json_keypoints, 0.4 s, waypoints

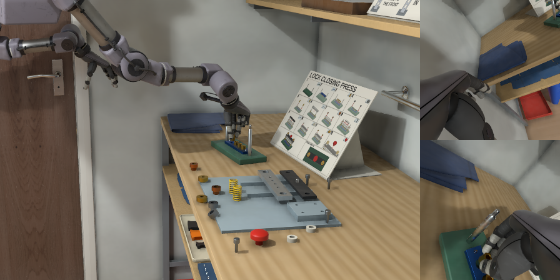R 645 -135 59, 3 3 -100, 82 58 4, 7, tips 15 35 124, 21 58 125, 5 55 126, -12 43 56, -28 41 50. L 320 340 175, 0 0 -100, -100 0 0, 96, tips 15 12 123, 26 -105 124, 5 -106 125, -16 -106 122, -40 -102 103. Base. Camera -332 -1855 589, 44 86 -27, 89 -46 1
{"right": {"points": [642.0, -137.9, 178.6, 634.1, -142.6, 58.2, 656.2, -126.9, 59.2], "thumb": [14.7, 34.6, 124.4], "index": [21.4, 58.1, 125.0], "middle": [5.0, 55.4, 125.6], "ring": [-11.8, 43.3, 56.0], "little": [-27.8, 40.6, 50.4]}, "left": {"points": [319.8, 339.6, 294.6, 261.9, 339.8, 174.5, 377.9, 339.7, 174.6], "thumb": [15.0, 12.0, 123.1], "index": [25.9, -105.4, 124.4], "middle": [5.0, -106.2, 125.3], "ring": [-16.1, -106.4, 121.7], "little": [-39.7, -102.0, 103.2]}, "base": [0.0, 0.0, 0.000]}

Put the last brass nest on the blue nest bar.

{"right": {"points": [640.6, -138.6, 177.3, 635.9, -141.4, 57.0, 652.3, -129.9, 57.7], "thumb": [14.7, 41.6, 122.4], "index": [21.4, 54.1, 124.0], "middle": [5.0, 50.9, 124.1], "ring": [-11.7, 43.3, 56.0], "little": [-27.5, 40.2, 50.8]}, "left": {"points": [320.3, 339.6, 295.0, 262.4, 339.8, 174.9, 378.4, 339.8, 175.1]}}
